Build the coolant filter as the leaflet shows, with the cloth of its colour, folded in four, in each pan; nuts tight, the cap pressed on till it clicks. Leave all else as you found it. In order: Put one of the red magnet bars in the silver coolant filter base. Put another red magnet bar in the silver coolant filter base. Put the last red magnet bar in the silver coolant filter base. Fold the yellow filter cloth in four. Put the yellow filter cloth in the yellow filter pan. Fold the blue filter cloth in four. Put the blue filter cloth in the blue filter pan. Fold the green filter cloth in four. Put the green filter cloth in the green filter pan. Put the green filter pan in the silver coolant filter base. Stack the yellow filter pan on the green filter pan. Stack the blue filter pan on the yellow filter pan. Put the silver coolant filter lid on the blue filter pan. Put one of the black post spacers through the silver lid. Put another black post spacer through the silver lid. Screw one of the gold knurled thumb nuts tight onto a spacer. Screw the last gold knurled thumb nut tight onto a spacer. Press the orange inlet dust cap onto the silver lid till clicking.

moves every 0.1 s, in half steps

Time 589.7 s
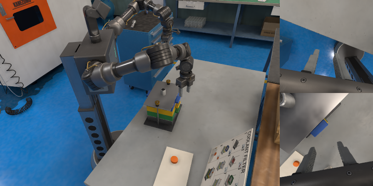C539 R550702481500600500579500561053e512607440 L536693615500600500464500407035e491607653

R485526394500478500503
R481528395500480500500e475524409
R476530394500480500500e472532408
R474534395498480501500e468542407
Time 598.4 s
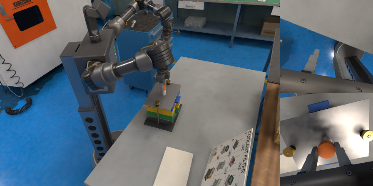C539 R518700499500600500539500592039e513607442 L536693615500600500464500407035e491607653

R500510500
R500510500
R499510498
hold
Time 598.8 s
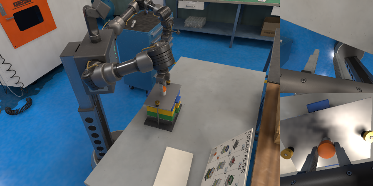C539 R518702499500600500539500592039e513609443 L536693615500600500464500407035e491607653

hold
hold
R500502500
R500506500
R500510500
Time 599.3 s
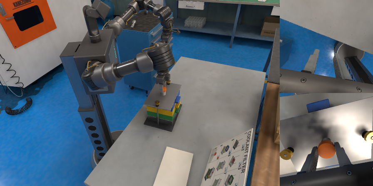C539 R518703499500600500539500592039e514609443 L536693615500600500464500407035e491607653

R500510500
R500508500
R500510500
hold
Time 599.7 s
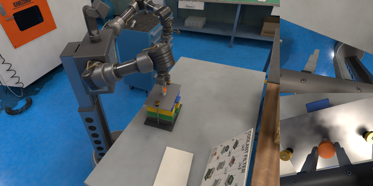C539 R518704499500600500539500592039e514610443 L536693615500600500464500407035e491607653

hold
R498508501
hold
hold
R498510501
R498514501
R498516501
R498518501
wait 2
R498522501
R498524501
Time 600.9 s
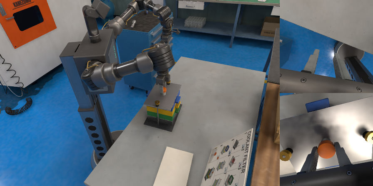C539 R518704499501600500539499592039e514610443 L536693615500600500464500407035e491607653

R498528501
R498530501
hold
hold
R498522501
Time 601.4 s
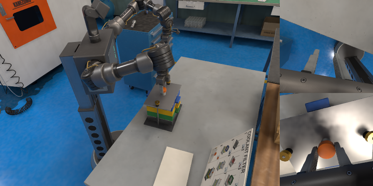C539 R518704499501600500539499592039e514611443 L536693615500600500464500407035e491607653

R498516501
R498512501
R498506501
R498502501
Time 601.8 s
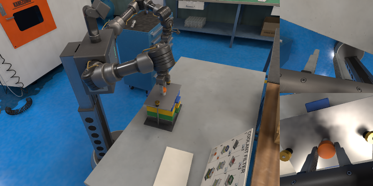C539 R518704499501600500539499592039e514611443 L536693615500600500464500407035e491607653

R498500501e497492503
R498498501e497492503
R498496501
hold
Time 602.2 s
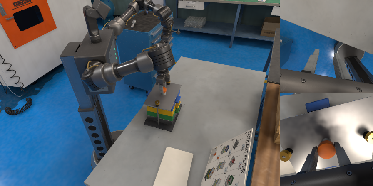C539 R518704499500600500539500592039e514610443 L536693615500600500464500407035e491607652

hold
R498498501
R498500501500500500521
hold
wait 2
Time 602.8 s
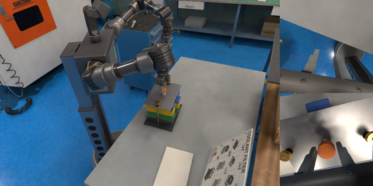C539 R518704499501600500539500592055e514610443 L536693615500600500464500407035e491607652

hold
hold
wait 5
R499502498
hold
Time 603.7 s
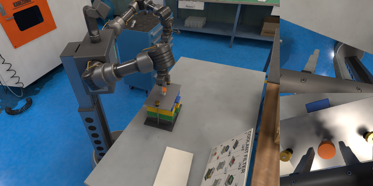C539 R518704499500600500539500592060e514610443 L536693615500600500464500407035e491607652

hold
hold
R500482500
R500464500
R500450500
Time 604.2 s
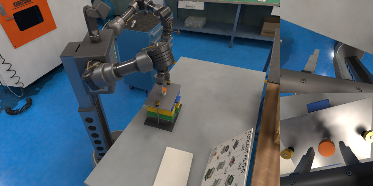C539 R518701499500600500539500592060e513608442 L536693615500600500464500407035e491607653

R499446496500500500506
R498454473
R496466449500500500515
R494480424
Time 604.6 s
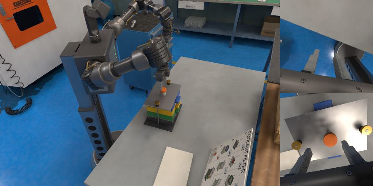C539 R518692494501600500539499592075e508602436 L536693615500600500464500407035e491607653

R493488408501500502509e463492417
R490494402
R488494405498500501507
R486496404e446488423
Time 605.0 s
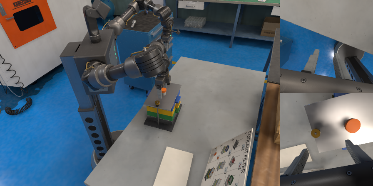C539 R516690477500600501539499592090e500601418 L536693615500600500464500407035e491607653

R484498404500500500507e438486423
R479498404500500500500
R476500400500500500505
R475500397
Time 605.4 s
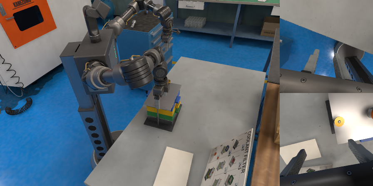C539 R512689455500600501539499592103e487601401 L536693615500600500464500407035e491607653

R473500397498500501504
R472500406e427520435
R470500415e427508448
R473500429e437508460
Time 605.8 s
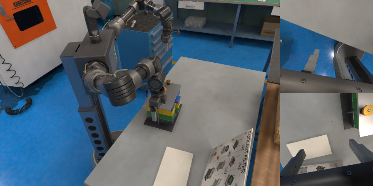C539 R507690436500600501539499592107e471606386 L536693615500600500464500407035e491607653

R477500442500500500503e450516468
R484500457
R488500470
R495500485498500501500
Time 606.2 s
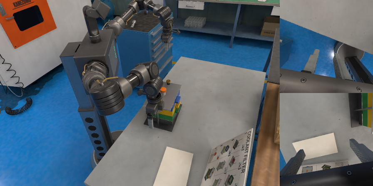C539 R503689425500600501539499592110e462609380 L536693615500600500464500407035e491607653

hold
hold
hold
hold
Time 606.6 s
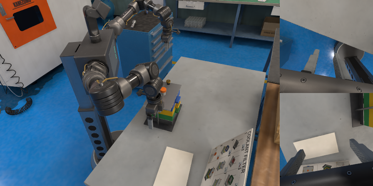C539 R503689424500600500539500592110e462609380 L536693615500600500464500407035e491607653

hold
hold
hold
hold
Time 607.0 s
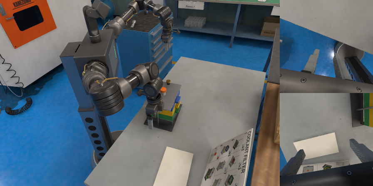C539 R503689424500600500539500592110e462609380 L536693615500600500464500407035e491607653

hold
hold
hold
hold
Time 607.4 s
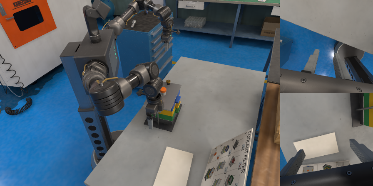C539 R503689424500600500539500592110e462609380 L536693615500600500464500407035e491607653

hold
hold
hold
hold
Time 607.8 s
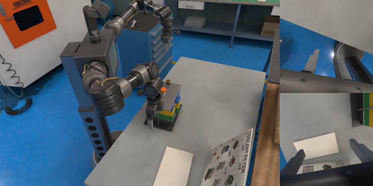C539 R503689424500600500539500592110e462609380 L536693615500600500464500407035e491607653

done
